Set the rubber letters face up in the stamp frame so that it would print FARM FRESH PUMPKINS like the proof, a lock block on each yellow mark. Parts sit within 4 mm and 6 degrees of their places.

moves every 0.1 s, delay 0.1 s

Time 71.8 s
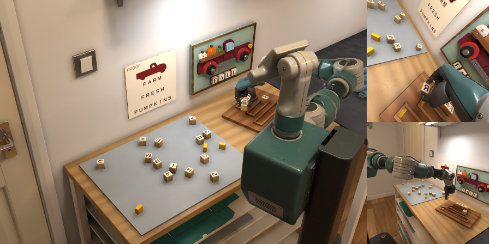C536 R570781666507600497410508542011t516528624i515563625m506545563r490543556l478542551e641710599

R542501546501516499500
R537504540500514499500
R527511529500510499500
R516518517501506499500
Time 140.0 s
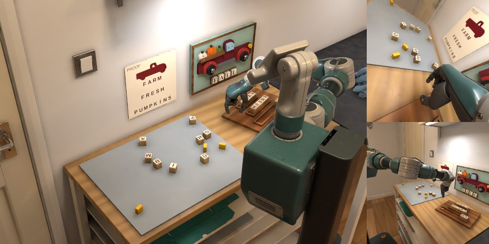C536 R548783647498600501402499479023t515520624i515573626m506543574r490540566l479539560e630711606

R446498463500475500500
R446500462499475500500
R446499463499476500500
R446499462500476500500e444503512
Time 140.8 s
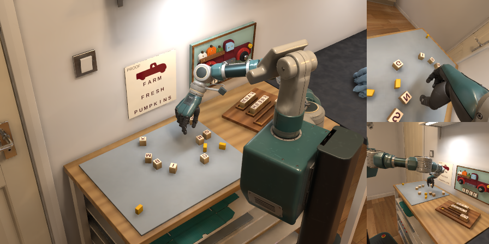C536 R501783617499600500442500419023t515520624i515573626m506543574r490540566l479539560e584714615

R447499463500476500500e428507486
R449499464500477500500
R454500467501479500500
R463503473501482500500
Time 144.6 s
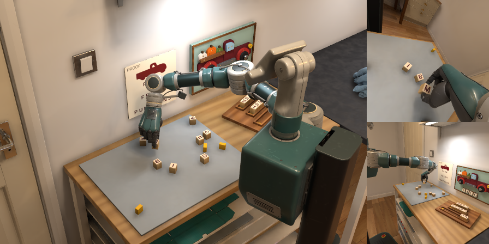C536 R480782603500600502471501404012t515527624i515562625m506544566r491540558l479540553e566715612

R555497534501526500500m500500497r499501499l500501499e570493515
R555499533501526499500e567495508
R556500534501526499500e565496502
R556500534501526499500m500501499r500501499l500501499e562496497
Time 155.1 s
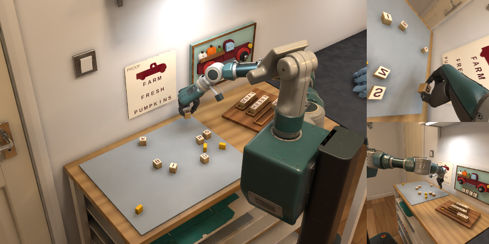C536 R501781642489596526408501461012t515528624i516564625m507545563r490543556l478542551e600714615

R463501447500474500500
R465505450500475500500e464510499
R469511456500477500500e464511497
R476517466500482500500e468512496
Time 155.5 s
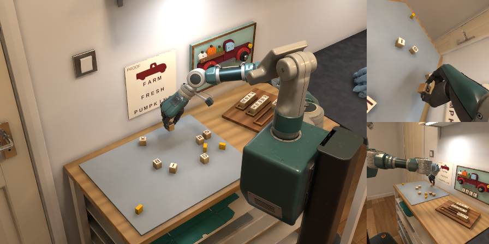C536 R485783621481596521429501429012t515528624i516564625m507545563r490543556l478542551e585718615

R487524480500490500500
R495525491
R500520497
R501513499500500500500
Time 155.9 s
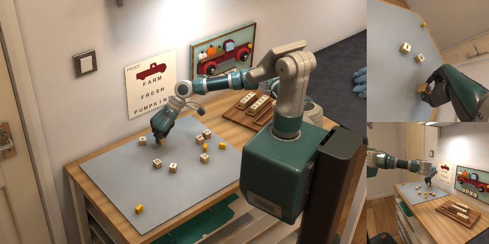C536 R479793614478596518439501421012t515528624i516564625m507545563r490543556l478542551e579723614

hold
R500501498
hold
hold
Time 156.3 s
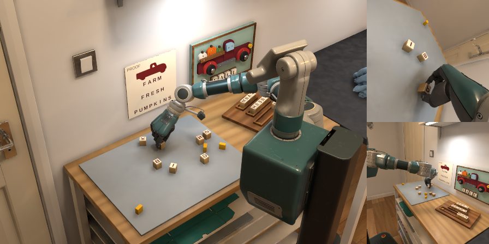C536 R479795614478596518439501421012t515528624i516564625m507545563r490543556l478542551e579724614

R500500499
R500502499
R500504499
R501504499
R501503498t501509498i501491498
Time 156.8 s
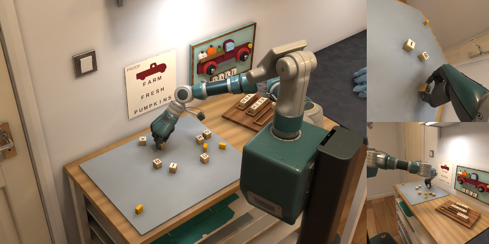C536 R479796614478596518439501421012t515528624i516564625m507545563r490543556l478542551e579725613

R500499498t500502500i500499500
Rt500499500i500501500
Rt500499500i500501500
Rt500498500i500502500
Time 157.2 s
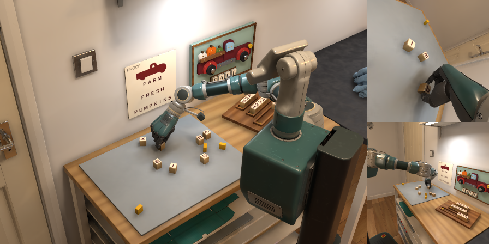C536 R479796614478596518439501421014t515526625i515565626m507545563r490543556l478542551e579725613

Rt500498500i500503500
R501499499t500493500i500508500m500499503r500498502l500499501
Rt501495500i500506500m500498507r500499504l500499503
Rt501497500m500498507r500498507l501497504
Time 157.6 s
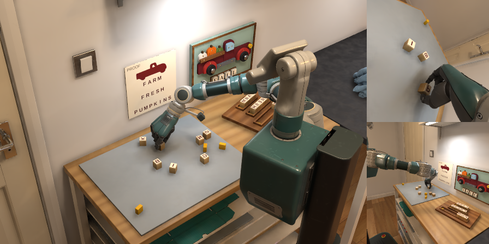C536 R479796614478596518439501421022t515521625i515572626m507544566r490542557l478541552e579725613

Rm500499507r500499506l501499505
R500496498m500500505r500499503
R500488498r500500502l500500503
R500481499500504500500r500500502
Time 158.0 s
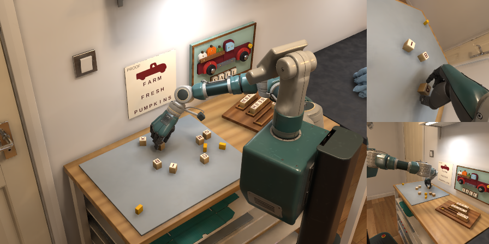C536 R479794614478596518439501421023t515520625i515573626m507543573r490541563l479539557e579724614

R500479499500515499500m499501501l500500502
R499484499499523499500r500500502
R499491498498524499500e504483503
R499497498498522499500e501485502
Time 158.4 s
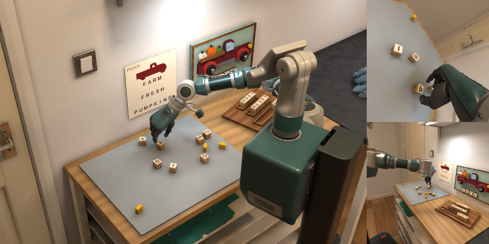C536 R479788614485597521420501440023t515520625i515573626m506544574r490541566l478539559e582717615

R499498499499521499500
R499499499499521500500
R499499498498521500500
R499499498498521500500
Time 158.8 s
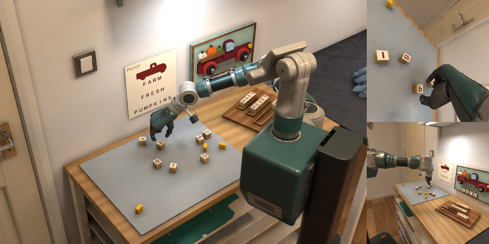C536 R479788614493597522406501467023t515520625i515573626m506544574r490541566l478539559e582713615

R499499499498522500500
R500500498498525499500e496507499
R499500499497532499500
R499500499497539501500
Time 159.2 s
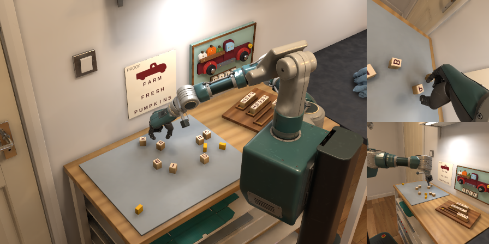C536 R479788614502598519400501504023t515520625i515573626m506544574r490541566l478539559e580714615

R499499500497542502500
R499498500497543502500
R499499500497542502500
R499499500498542502500
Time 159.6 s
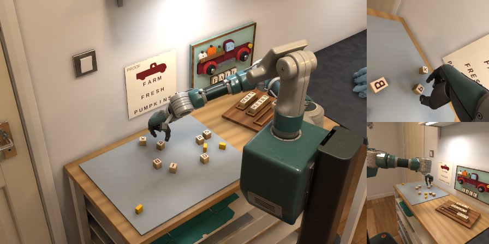C536 R479788614509599510421501561023t515520625i515573626m506544574r490541566l478539559e573719613

R500499500498542503500
R500499499499542503500e472509490
R501500499499542503500
R500500499499542503500e471503488
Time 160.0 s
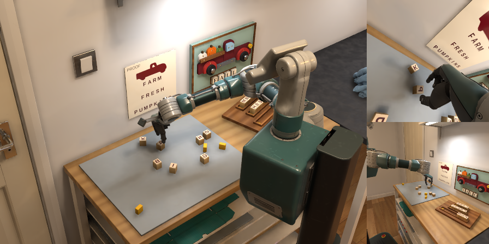C536 R479788614508600502471500596023t515520625i515573626m506544574r490541566l478539559e562723610

R501500499500542504500
R500498499501541504500e473505486
R501500498501538503500
R500499499501533502500
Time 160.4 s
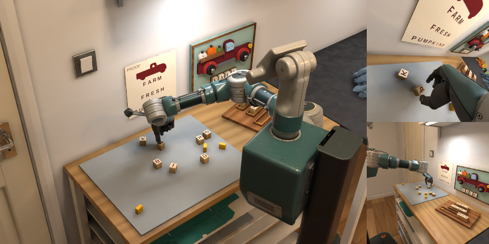C536 R479788614503600499530500595023t515520625i515573626m506544574r490541566l478539559e551726604

R501500498501527502500
R501499498501520502500
R501499499501514501500
R500499499501508500500
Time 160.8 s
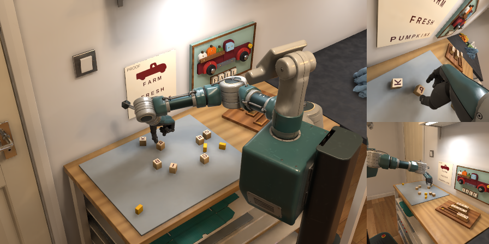C536 R479788614500600499559501581023t515520625i515573626m506544574r490541566l478539559e546728600

hold
R501500498500501500500
R501500498
hold
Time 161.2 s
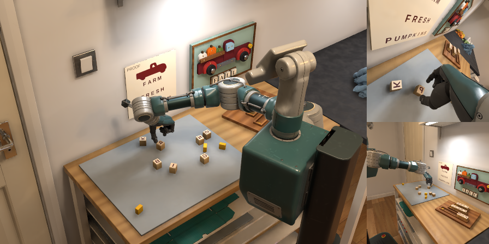C536 R479788614500600499562500579023t515520625i515573626m506544574r490541566l478539559e545729600

R500501499
R499507499500498500500
R499513500e496503497
R499515499
R500513499t500505500i500494500
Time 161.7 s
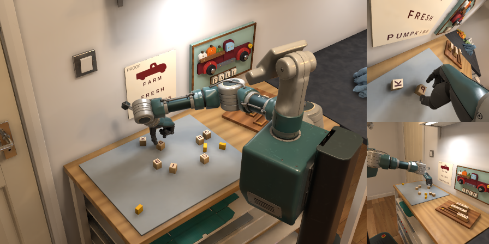C536 R478792615500600499560500580023t515520625i515573626m506544574r490541566l478539559e545730599

R500511499
R501507499t500505500i500493500
R501503499t500505500i500493500
Rt500505500i500493500
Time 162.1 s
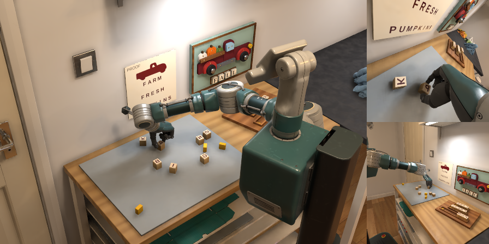C536 R478796614500600499560501580015t515526625i516567626m506544574r490541566l478539559e544732598

Rt500502500i500497499
Rt500505499i501493498
Rt500511497i501488496m500500497r500500497l501500498
Rt501516495i502485495
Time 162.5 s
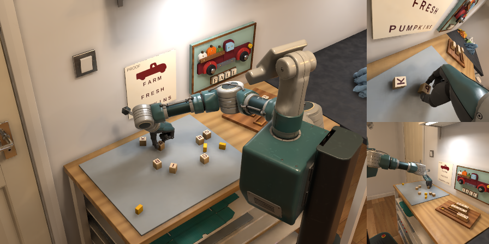C536 R478796615500600499560501580013t515526625i516564626m506544574r490541566l478539559e544732598

R500496498m500500497r500500497l501500497
R500488498i502484495m500500497r500500497
R501479499501499500500m500500497l500500498
R505472501500498500500m500500497r500500497l500500498e504486508
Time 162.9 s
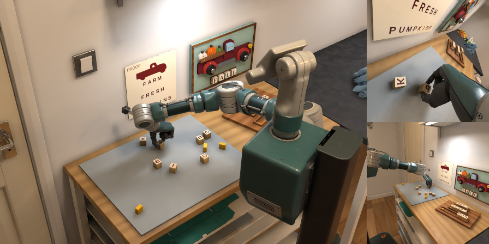C536 R478793615500600499560500580011t515527624i515563625m506544570r490540562l479539556e545730599

R514471506500495500500e515476516
R533475516499488500500m500500497r500500497l500501498e539474528
R550483525498482500500e562480533
R559491529498478500500m500500497r500501498l500501498e576485530
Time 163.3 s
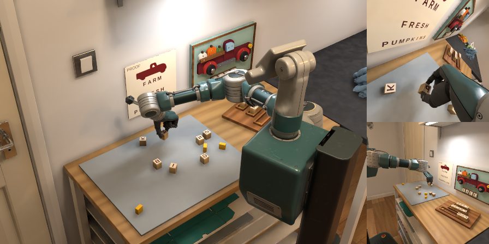C536 R488783619500600499549501587012t515527624i515563626m506544567r490540559l479540553e561720610

R560496530498477500500
R560499529498477500500m500500497r499501499l500501498
R560499529499478500500
R561499530499478500500m500501498r499501499l500501499
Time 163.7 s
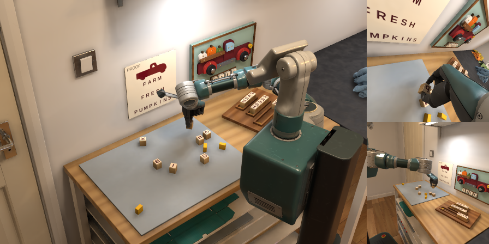C536 R514781632500600496518504598012t515527624i515563626m506544564r490541557l478541551e596716615

R561499530498477500500
R561499530498477499500
R561499530499477499500
R561499530499477499500
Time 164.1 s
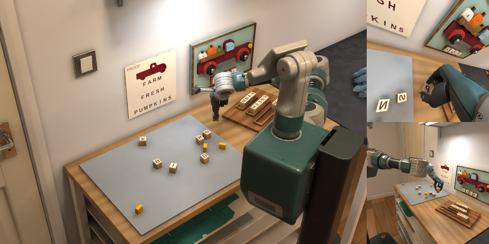C536 R540781645502600494484506599012t515527624i515563626m506545562r490542556l478542551e627712607

R561499530498477500500
R561499530498477500500
R560499530499477499500
R557499528500478499500
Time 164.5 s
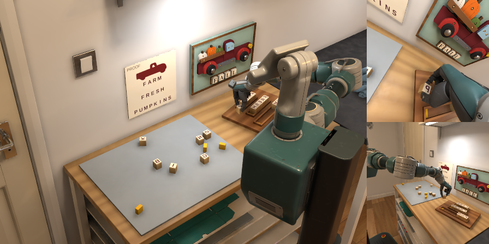C536 R566781658505600493453509588012t515527624i515563626m506545562r490542556l478542551e645708596

R555499526500479499500
R552501525500479499500
R547505522499481499500e502504500
R534512516500486499500e496506505
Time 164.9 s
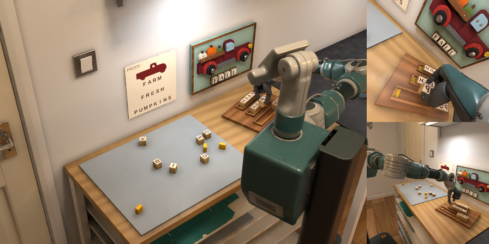C536 R590782670508600494429510570012t515527624i515563626m506545562r490542556l478542551e649707592

R520518509500491500500e493505508
R508518503e492503508
R502513499500498499500e494502506
R499506497e496501504
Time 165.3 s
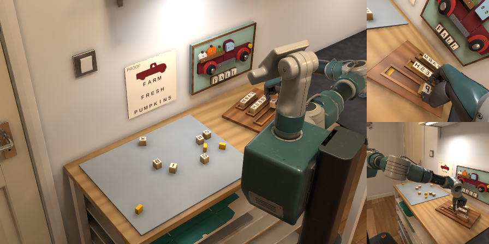C536 R598789674509599495422510562012t515527624i515563626m506545562r490542556l478542551e647709594

Re498501503
R500499498
hold
R500499499
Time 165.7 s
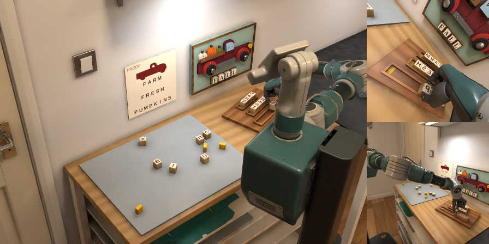C536 R598790674510599495421511561012t515527624i515563626m506545562r490542556l478542551e647709594

R500501500501501502500
R500503501501501503500
R500504501500501503500
R498504501
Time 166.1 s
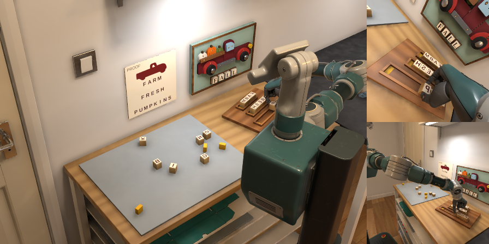C536 R597791675506600495422508562012t515527624i515563626m506545562r490542556l478542551e646709595

R499503500502500502500
R501503497504500504500
R503503496504500505500
R503502498503500504500t501515496i502486496r500501499
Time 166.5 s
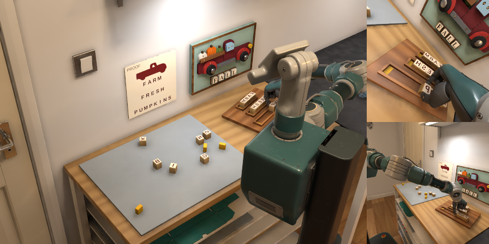C536 R598793675501600499422502562012t515527624i515562625m506545562r490542556l478542551e647709594

R501501499502500503500t500507498i501493498r500501500
R501500499t500499500i500499500r500499500
Rt500499500i500501500r500499500
Rt500498500i500502500
